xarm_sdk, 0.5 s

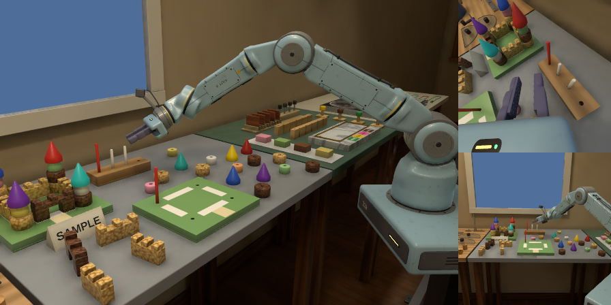R 838 -124 134, 83 35 -43, 38 -93 -2, 22. Camera 609 892 439, -4 -94 -33, -100 4 1
arm.set_servo_cartesian([837.8, -124.1, 133.7, -177.7, -64.3, 20.0])
arm.set_gripper_position(265)

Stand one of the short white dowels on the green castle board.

arm.set_servo_cartesian([872.7, -194.5, 112.3, -177.6, -65.7, 14.8])
